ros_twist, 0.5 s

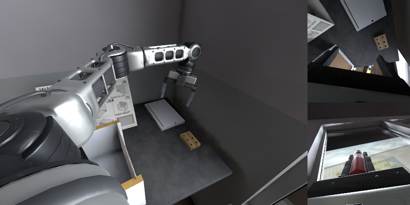R 280 -276 1155, 9 -43 90, -58 -76 -30, 27. L 497 328 1023, -26 5 -97, 45 -88 -16, 110. Base. Head 46 35. Camera 102 63 1335, 57 58 -58, 71 -70 0

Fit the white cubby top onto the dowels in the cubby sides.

right_twist: {linear: {x: 0.000, y: 0.000, z: 0.000}, angular: {x: 0.00, y: 0.00, z: 0.00}}
right_gripper: {position: 0.017}
left_twist: {linear: {x: 0.098, y: 0.179, z: -0.189}, angular: {x: 0.27, y: -0.62, z: 0.33}}
left_gripper: {position: 0.110}
cmd_vel: {linear: {x: 0.000, y: 0.000}, angular: {z: 0.000}}
head: {pan: 0.00, tilt: 0.00}
